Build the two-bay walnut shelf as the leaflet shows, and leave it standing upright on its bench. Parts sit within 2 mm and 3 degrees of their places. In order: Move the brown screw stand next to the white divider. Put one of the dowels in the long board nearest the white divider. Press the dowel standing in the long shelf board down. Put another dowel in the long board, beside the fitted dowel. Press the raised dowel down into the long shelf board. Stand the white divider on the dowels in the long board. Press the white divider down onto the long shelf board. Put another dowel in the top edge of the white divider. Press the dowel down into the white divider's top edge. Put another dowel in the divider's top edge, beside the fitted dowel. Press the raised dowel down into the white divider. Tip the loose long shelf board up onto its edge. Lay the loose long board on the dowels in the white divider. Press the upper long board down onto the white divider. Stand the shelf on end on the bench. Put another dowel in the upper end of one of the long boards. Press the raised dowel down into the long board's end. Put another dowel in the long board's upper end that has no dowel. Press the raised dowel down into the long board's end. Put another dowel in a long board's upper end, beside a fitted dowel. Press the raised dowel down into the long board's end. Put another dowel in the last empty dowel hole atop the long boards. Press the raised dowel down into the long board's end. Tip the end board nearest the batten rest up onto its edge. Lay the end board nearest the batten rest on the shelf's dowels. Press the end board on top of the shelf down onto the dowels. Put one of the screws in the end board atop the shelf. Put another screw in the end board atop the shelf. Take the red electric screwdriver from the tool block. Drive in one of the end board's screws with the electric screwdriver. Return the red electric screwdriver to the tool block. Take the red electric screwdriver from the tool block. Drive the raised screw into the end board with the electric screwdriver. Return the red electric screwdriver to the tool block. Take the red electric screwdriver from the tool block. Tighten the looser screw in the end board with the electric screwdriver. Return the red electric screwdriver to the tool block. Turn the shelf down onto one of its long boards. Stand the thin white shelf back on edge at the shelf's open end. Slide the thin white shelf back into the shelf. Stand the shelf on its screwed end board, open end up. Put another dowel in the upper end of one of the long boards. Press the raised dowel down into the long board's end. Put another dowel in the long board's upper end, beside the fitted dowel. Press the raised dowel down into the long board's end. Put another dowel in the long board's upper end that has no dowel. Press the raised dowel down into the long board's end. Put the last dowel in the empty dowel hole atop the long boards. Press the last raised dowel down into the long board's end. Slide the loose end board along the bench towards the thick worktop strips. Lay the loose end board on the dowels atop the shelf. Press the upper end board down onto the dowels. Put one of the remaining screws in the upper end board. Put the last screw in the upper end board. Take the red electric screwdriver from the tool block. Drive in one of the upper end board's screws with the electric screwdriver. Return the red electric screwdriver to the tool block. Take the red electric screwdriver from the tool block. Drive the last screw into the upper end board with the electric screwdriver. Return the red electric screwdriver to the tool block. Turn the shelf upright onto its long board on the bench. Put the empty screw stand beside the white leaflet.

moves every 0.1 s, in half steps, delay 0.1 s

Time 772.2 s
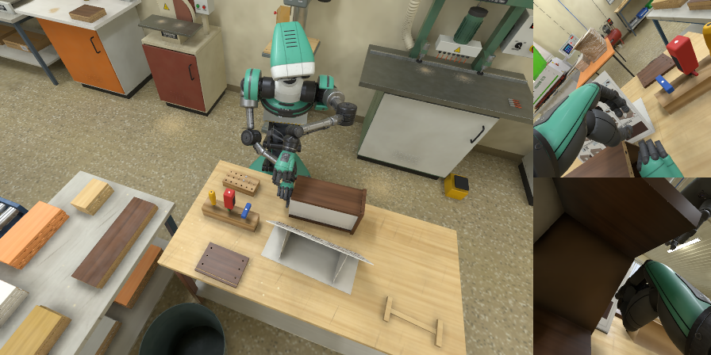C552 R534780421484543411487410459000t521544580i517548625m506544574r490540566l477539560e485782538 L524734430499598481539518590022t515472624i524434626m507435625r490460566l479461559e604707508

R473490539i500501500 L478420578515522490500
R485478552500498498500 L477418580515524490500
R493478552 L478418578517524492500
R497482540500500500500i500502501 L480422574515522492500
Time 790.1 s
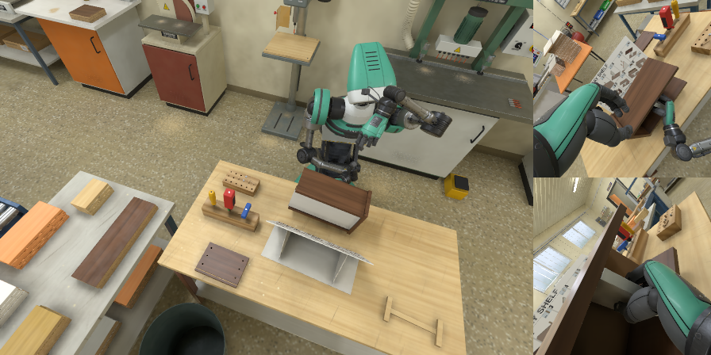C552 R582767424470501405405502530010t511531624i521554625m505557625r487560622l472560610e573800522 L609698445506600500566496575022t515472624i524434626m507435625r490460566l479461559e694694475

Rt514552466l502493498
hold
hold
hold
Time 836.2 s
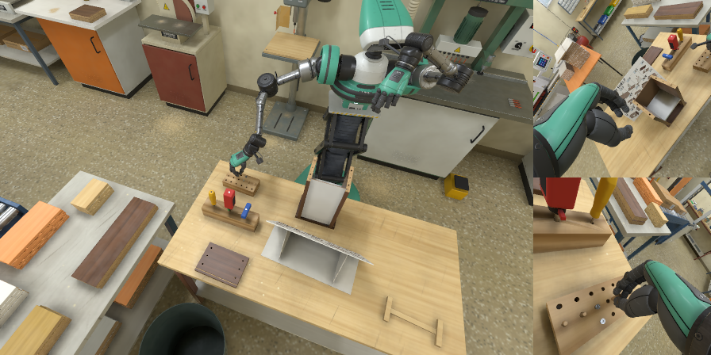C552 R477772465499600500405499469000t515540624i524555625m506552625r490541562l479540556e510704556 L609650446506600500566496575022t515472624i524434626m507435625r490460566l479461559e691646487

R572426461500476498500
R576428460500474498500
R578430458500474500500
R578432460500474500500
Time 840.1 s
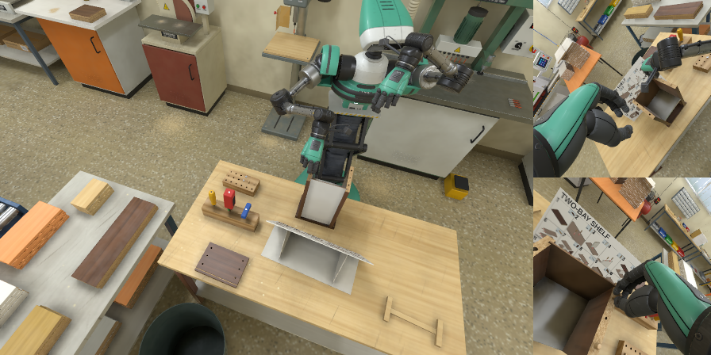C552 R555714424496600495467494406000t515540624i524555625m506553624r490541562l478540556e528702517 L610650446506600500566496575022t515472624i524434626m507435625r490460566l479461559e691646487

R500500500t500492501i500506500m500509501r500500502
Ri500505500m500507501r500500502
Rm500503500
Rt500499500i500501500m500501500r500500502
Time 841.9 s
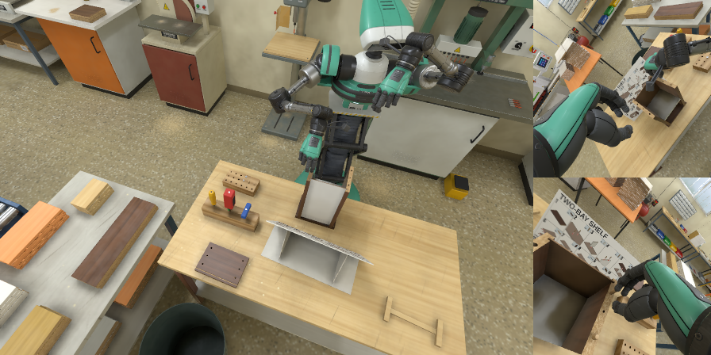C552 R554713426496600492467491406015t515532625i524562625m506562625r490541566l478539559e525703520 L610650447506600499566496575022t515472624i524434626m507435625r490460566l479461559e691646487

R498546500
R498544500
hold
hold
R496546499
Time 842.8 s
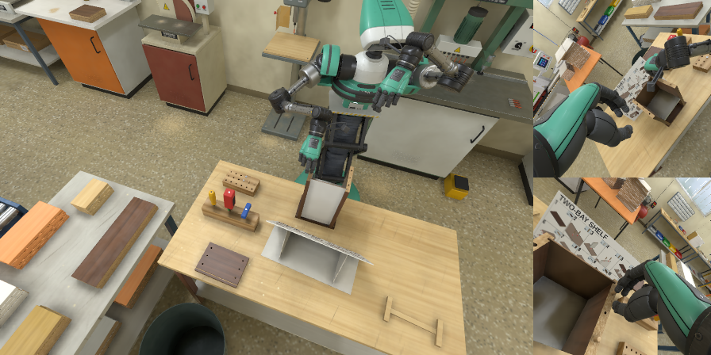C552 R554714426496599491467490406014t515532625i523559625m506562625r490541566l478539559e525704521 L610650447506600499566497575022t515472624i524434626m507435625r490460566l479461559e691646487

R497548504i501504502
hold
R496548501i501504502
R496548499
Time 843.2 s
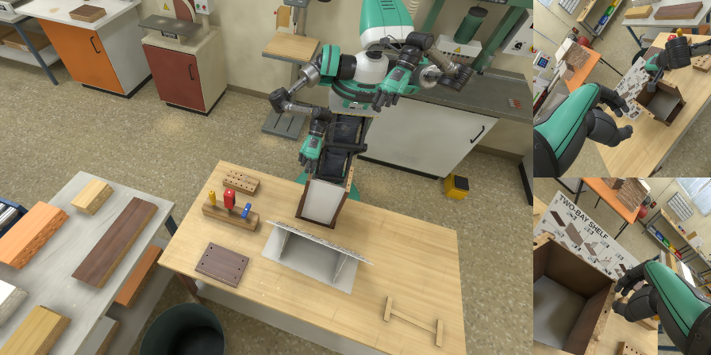C552 R554714426496599490467490406015t515532625i524561625m506562625r490541566l478539559e525704521 L610650447506600499566497575022t515472624i524434626m507435625r490460566l479461559e691646487

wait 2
R496550497i501504502
hold
R498550498i501505502
Ri501506502
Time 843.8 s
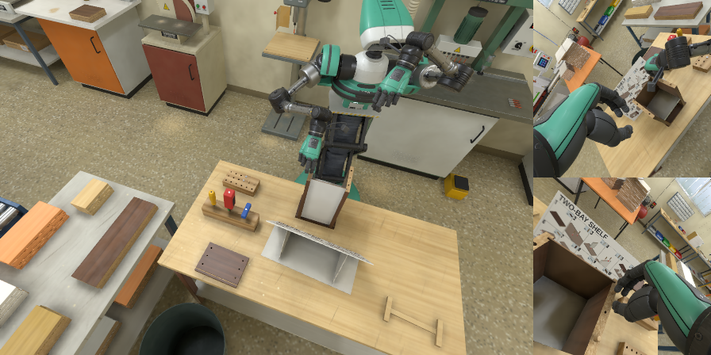C552 R554714426496599490467490406014t515532625i524560625m506562625r490541566l478539559e525704521 L610649447506600499566497575022t515472624i524434626m507435625r490460566l479461559e691646487

R500550502
Ri501507503
R498550500
R496552499
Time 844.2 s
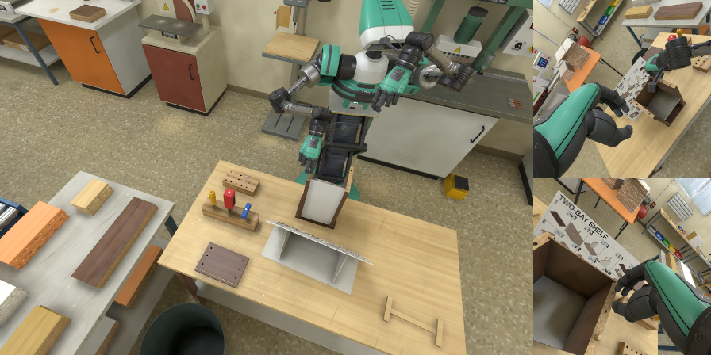C552 R554714426496599490467489406015t515532625i524561625m506562625r490541566l478539559e525704521 L610649447506600499566497575022t515472624i524434626m507435625r490460566l479461559e691646487

R496552497
hold
hold
Ri501507502
hold
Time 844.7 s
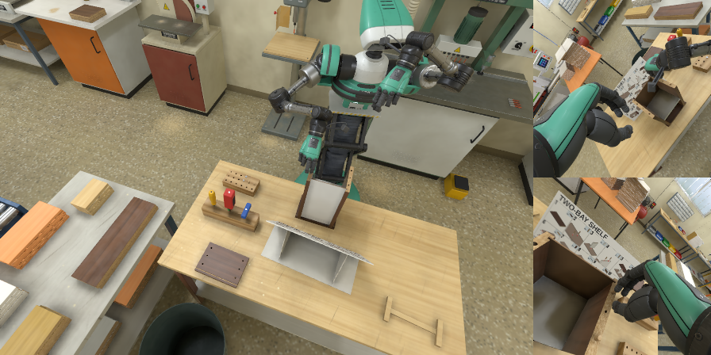C552 R554714426496599490467489406015t515532625i524561625m506562625r490541566l478539559e525704521 L610649447506600499566497575022t515472624i524434626m507435625r490460566l479461559e691646487

hold
R496550497
R497550496i501507502
hold
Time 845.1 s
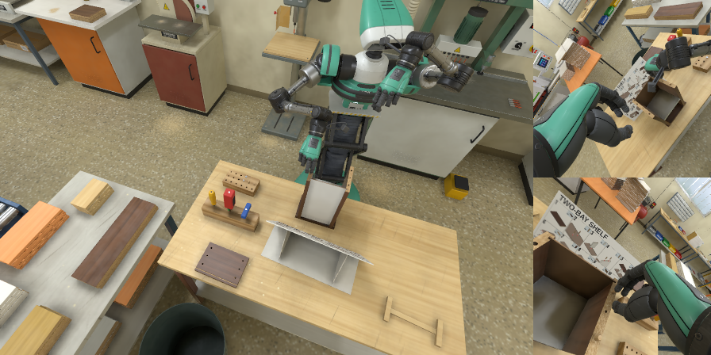C552 R554715426496599490467490406015t515532625i523561625m506562625r490541566l478539559e525704521 L610649447506600499566497575022t515472624i524434626m507435625r490460566l479461559e691646487

R498550498i501508502
R498550502
hold
R494550499i502508503e497504504
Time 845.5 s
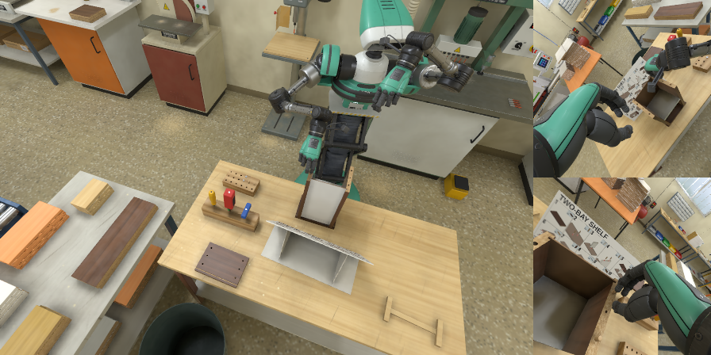C552 R554715426496599490467490406015t515532625i523562625m506562625r490541566l478539559e525704521 L610649447506600499566497575022t515472624i524434626m507435625r490460566l479461559e691646487

R495550495
hold
R497550496
R498550498
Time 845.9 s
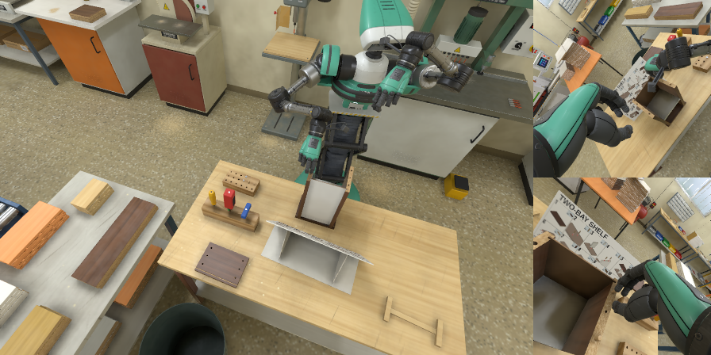C552 R554715426496599490467490406015t515532625i524561624m506562625r490541566l478539559e525704521 L610649447506600499566497575022t515472624i524434626m507435625r490460566l479461559e691646487

R498550500i502509504
R498550502
hold
R496552497
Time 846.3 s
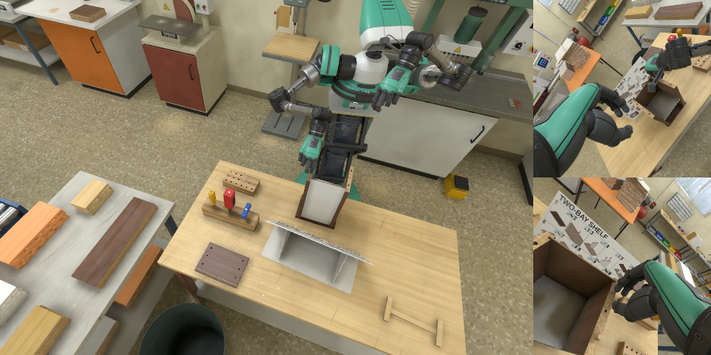C552 R554714427496599490467489406015t515532625i524562626m506562625r490541566l478539559e524704522 L610649447506600499566497575022t515472624i524434626m507435625r490460566l479461559e691646487

Ri501508502
hold
R497552496
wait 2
R498552498
Ri502509502
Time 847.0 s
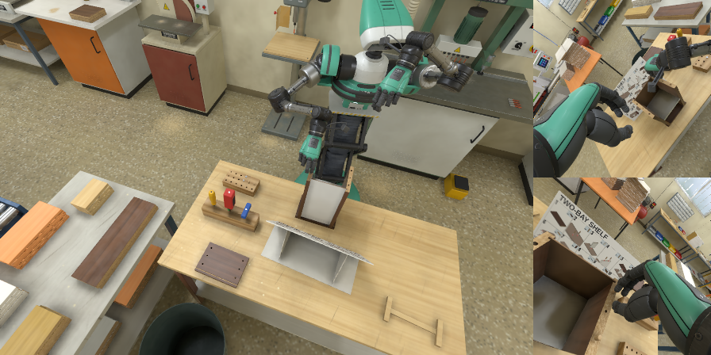C552 R554714426496599490467489406015t515532625i523561626m506562625r490541566l478539559e525704521 L610649447506600499566497575022t515472624i524434626m507435625r490460566l479461559e691646487

R500552498
hold
R502552498
hold
R502552498i502508502
hold
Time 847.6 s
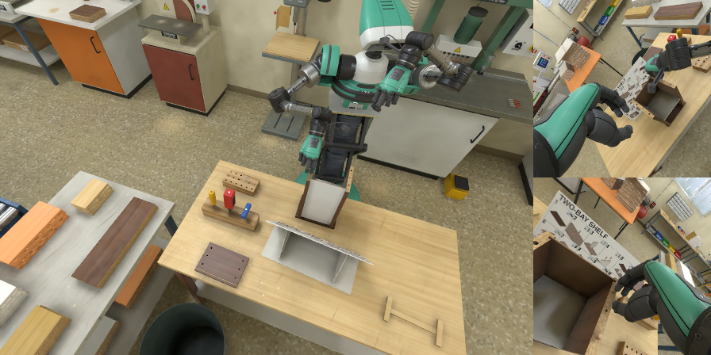C552 R555715427496599490467489406016t515532625i524563626m506562625r490541566l478539559e525704521 L610649447506600499566497575022t515472624i524434626m507435625r490460566l479461559e691646487

Ri502507502
Ri502506502
hold
R500552498
R500552500i502505502
hold
R498552500
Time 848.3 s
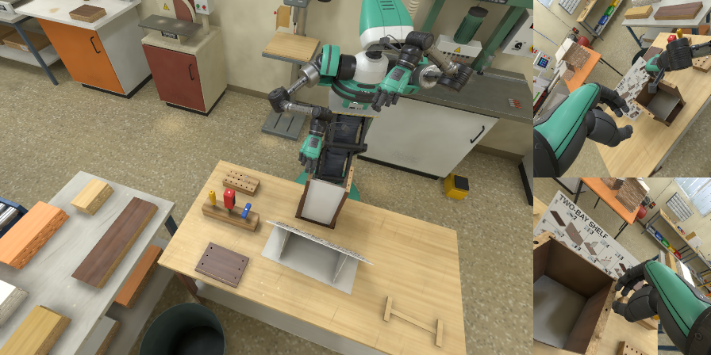C552 R555715427496599490467489406016t515532625i524564625m506562625r490541566l478539559e524704522 L610649447506600499566497575022t515472624i524434626m507435625r490460566l479461559e691646487

Ri501503502
R498554498
Ri501502502
R500554498i501502502
hold
R500554498i500502502
Ri500502501
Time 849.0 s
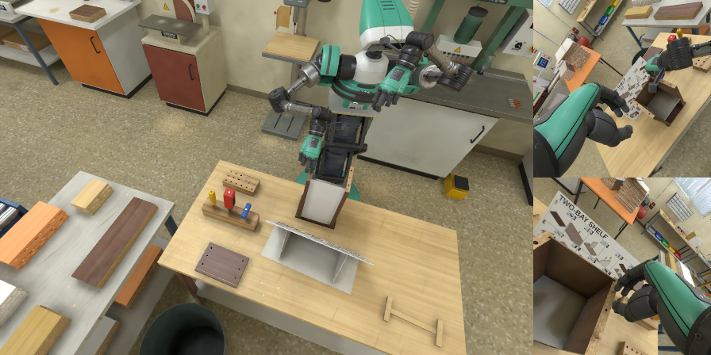C552 R555715427496599490467489406016t515532625i524563626m506562625r490541566l478539559e524704522 L610649447506600499566497575022t515472624i524434626m507435625r490460566l479461559e691646487

R500554498
R500550498 L495500491
R498528500i501502501 L495482491
R494506501 L495464491
R477504509510506499500i500500501 L495456493
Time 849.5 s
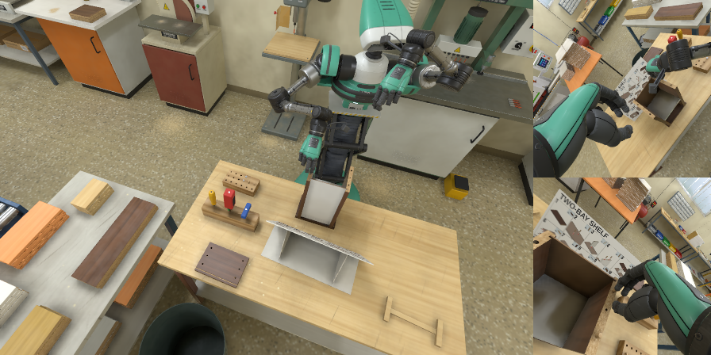C552 R554714427496600493467492406016t515532625i524564626m506562625r490541566l478539559e525703521 L610645447506600500566496575022t515472624i524434626m507435625r490460566l479461559e689644488

R455512522506512499500 L497458496
R435536536504516499500i499499500 L498474502
R428554543502520498500i500498499
R426566543502520498500
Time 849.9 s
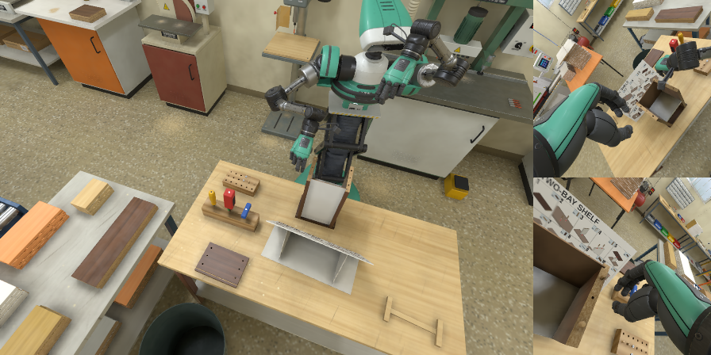C552 R542721434496600496457495410016t515532625i524563626m506562625r490541566l478539559e519704530 L609640446506600500566496575022t515472624i524434626m507435625r490460566l479461559e686641490

R426568541502520498500i500499499e467498564 L502500498
R424570538502522498500e471492563
R426570539502522498500
R426568541502520498500
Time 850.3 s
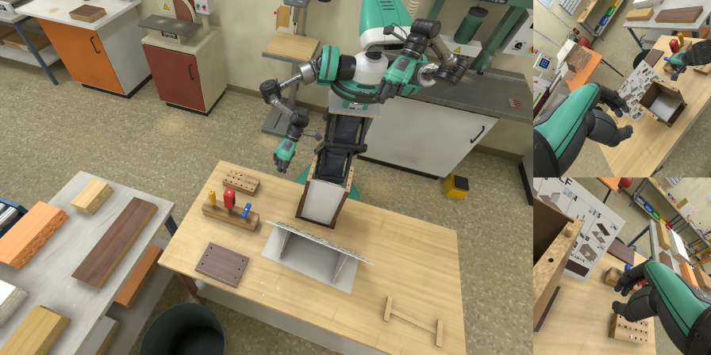C552 R526736442497600498443497418015t515532625i524562625m506562625r490541566l478539559e513704543 L610640446506600500566496575022t515472624i524434626m507435625r490460566l479461559e686640490

R426570543502520498500
R424568542502520498500
R424568540500520498500
R426568541500520498500
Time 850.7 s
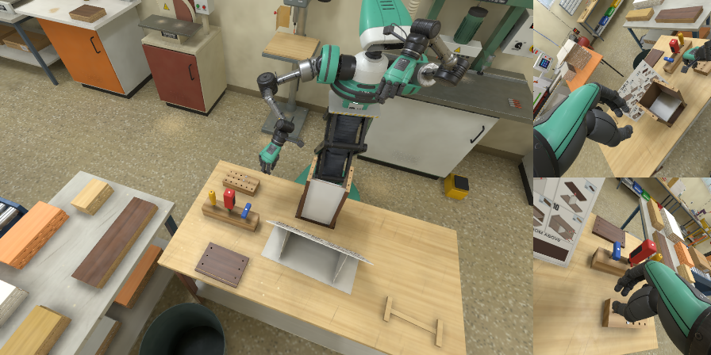C552 R510750451499600499432499427015t515532625i524562625m506562625r490541566l478539559e510701554 L610640446506600500566496575022t515472624i524434626m507435625r490460566l479461559e686640490

R426568541502522498500
R426568541502522498500
R430568539500520500500
R446566529500514500500
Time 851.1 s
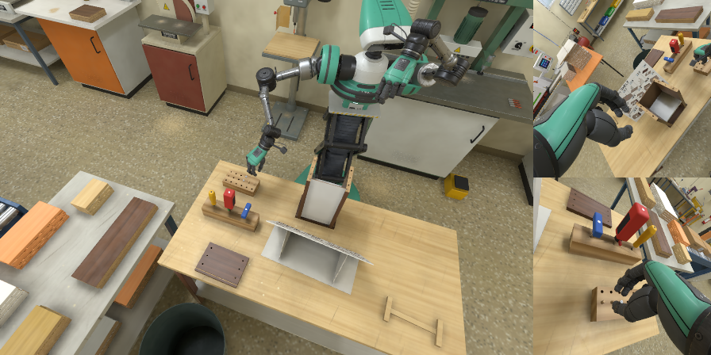C552 R495765460500600500422500438015t515532625i524562625m506562625r490541566l478539559e509699559 L610640446506600500566496575022t515472624i524434626m507435625r490460566l479461559e686640490

R465564518502508500500
R485560508502504500500
R497550504
R502530500
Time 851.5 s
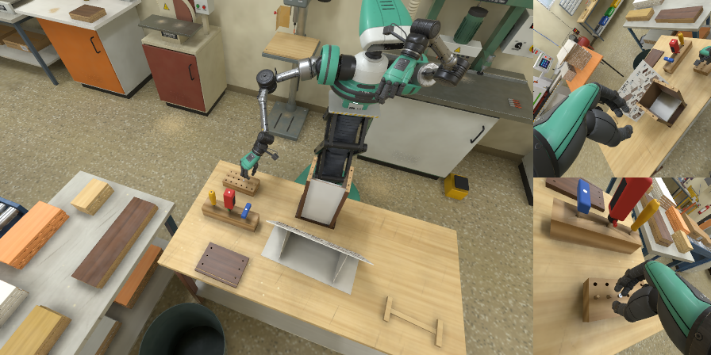C552 R490778462501600501419501441015t515532625i524562625m506562625r490541566l478539559e510704559 L610640446506600500566496575022t515472624i524434626m507435625r490460566l479461559e686640490

hold
hold
hold
hold
R495510495498500500500
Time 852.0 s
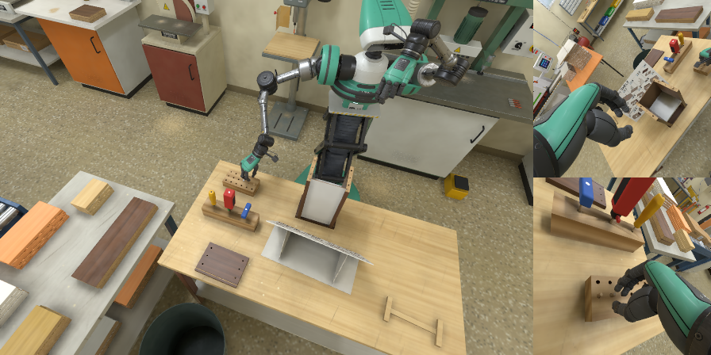C552 R490779462500600501419501441015t515532625i524562625m506562625r490541566l478539559e510704558 L610640446506600500566496575022t515472624i524434626m507435625r490460566l479461559e686640490

R489522492
R489526492
R493524495498500502500e503510490
R496522497
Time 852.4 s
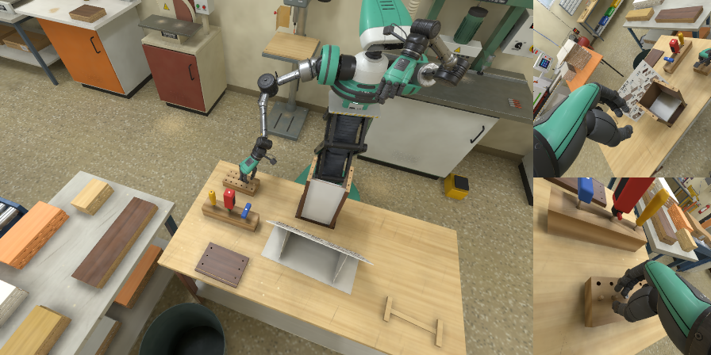C552 R488784461500600500419500441015t515532625i524562625m506562625r490541566l478539559e511707557 L610640446506600500566496575022t515472624i524434626m507435625r490460566l479461559e686641490

R498518500
hold
hold
hold
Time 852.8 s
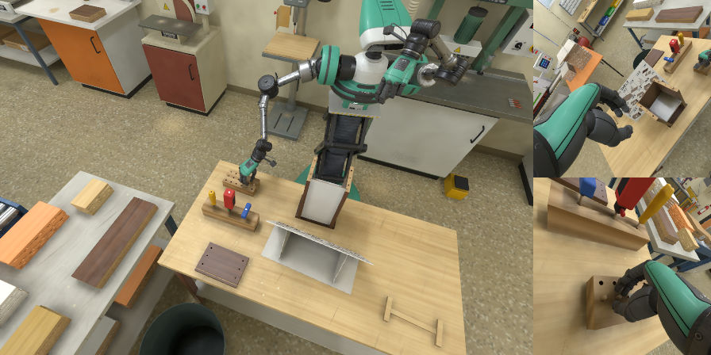C552 R488786460500600499419500441015t515532625i524562625m506562625r490541566l478539559e512708556 L610640446506600500566496575022t515472624i524434626m507435625r490460566l479461559e686641490

R500502500
hold
R500498500
R500496500t500503500i500497500m500497500
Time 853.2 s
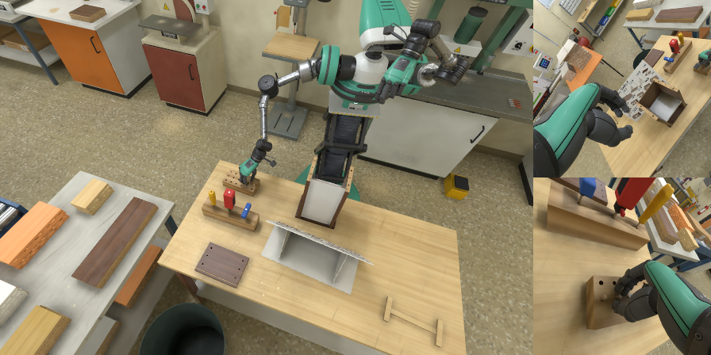C552 R488786460500600499419500441015t515532625i524562625m506562625r490541566l478539559e512708556 L610640446506600500566496575022t515472624i524434626m507435625r490460566l479461559e686641490

Rt500505500i500495500m500495500
Rt500505500i500495500m500495500
Rt500505500i500494500m500495500
Rt500505500i500494500m500495500
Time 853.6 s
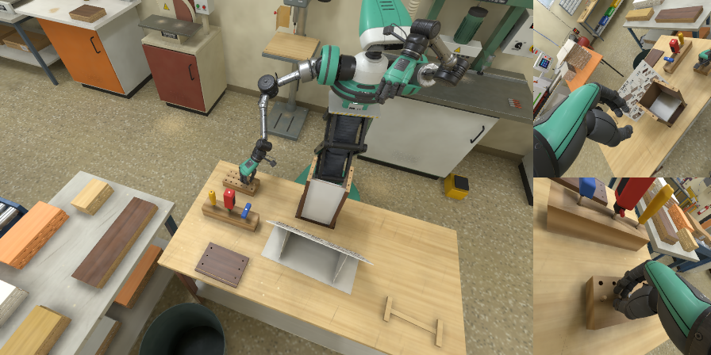C552 R488786460500600499419500441004t515537625i524556626m506556625r490541566l478539559e512708556 L610640446506600500566496575022t515472624i524434626m507435625r490460566l479461559e686641490

Rt500505500i500494500m500495500
Rt500501499i500498499m500499499
Rt500504499i499498499m500499499r500500498l501500499
Rt500504498r500500497l501500498
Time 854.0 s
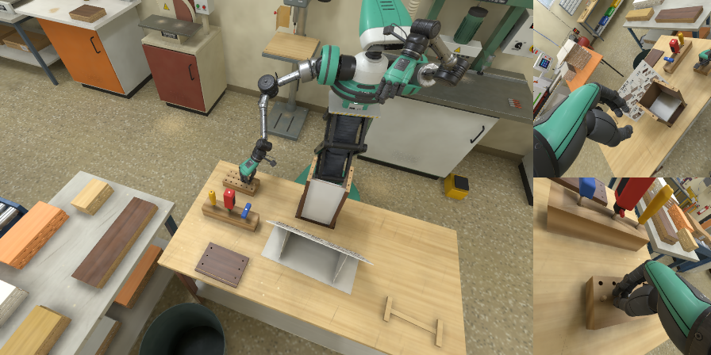C552 R488786460500600499419499441000t515539625i524553626m506554625r490541566l479539559e512708556 L610640446506600500566496575022t515472624i524434626m507435625r490460566l479461559e686641490

Rt500506498i499497499m500497499
Rr500500497l500501498
hold
hold
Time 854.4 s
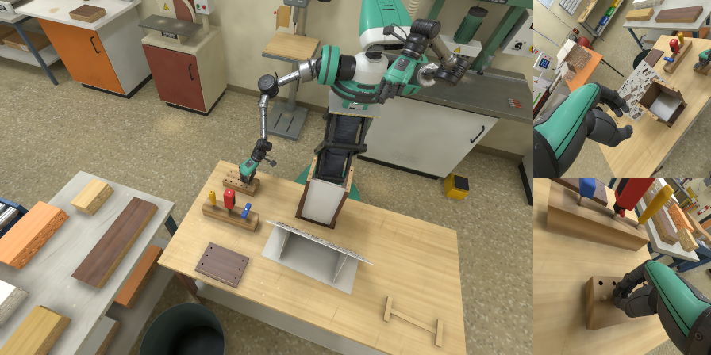C552 R488786460500600499419499441000t515540624i524553626m507553625r490541562l479540556e512708556 L610640446506600500566496575022t515472624i524434626m507435625r490460566l479461559e686641490

R500484500
R500466500
R502446498
R509434495
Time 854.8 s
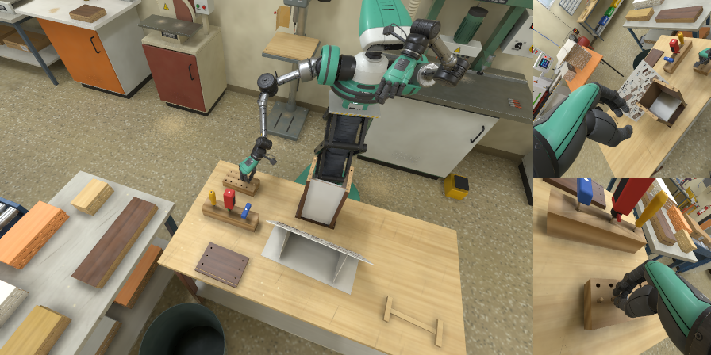C552 R488779460500600499419499441000t515540624i524553626m507553625r490541562l479540556e510705557 L609640446506600500566496575022t515472624i524434626m507435625r490460566l479461559e686641490

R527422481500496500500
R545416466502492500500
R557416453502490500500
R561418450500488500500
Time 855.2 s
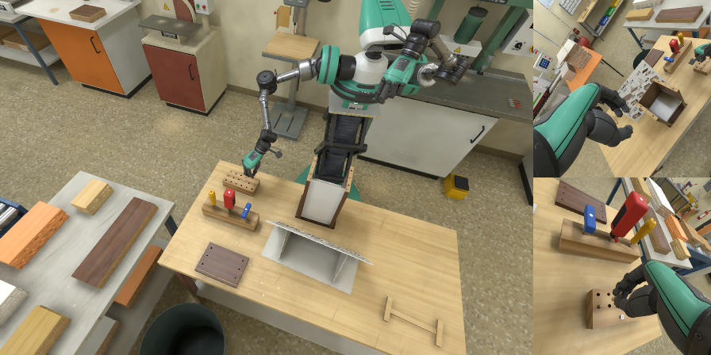C552 R496762454499600499422499438000t515540624i524553626m507553625r490541562l479540556e510703555 L610640446506600500566496575022t515472624i524434626m507435625r490460566l479461559e686641490

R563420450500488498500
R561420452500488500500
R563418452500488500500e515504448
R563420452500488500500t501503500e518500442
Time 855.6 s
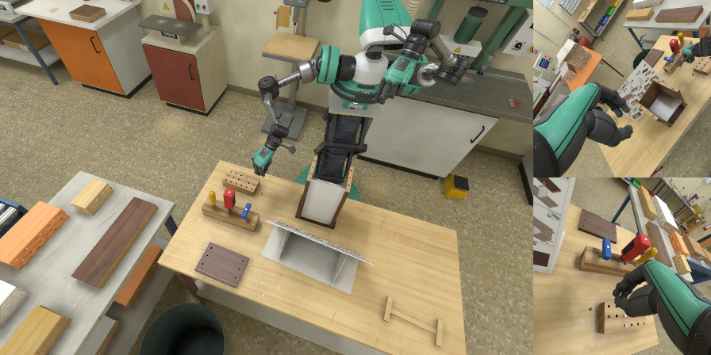C552 R509745443500600499428499431000t515542624i524551625m507552625r490541562l479540556e513705545 L609640446506600500566496575022t515472624i524434626m507435625r490460566l479461559e686641490

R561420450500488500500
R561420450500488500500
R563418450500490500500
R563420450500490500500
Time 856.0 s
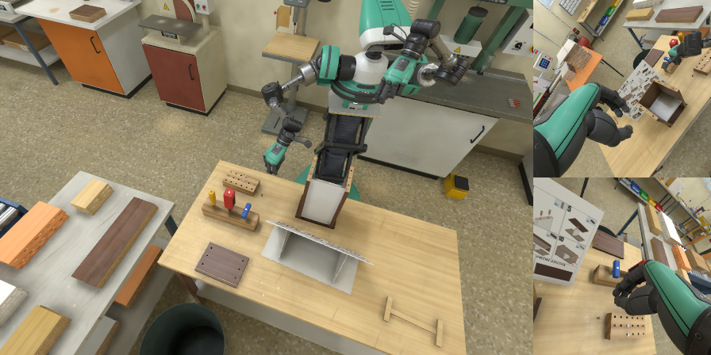C552 R523728433500600500434500425000t515542624i524551625m507552625r490541562l479540556e518704531 L610640446506600500566496575022t515472624i524434626m507435625r490460566l479461559e686641490

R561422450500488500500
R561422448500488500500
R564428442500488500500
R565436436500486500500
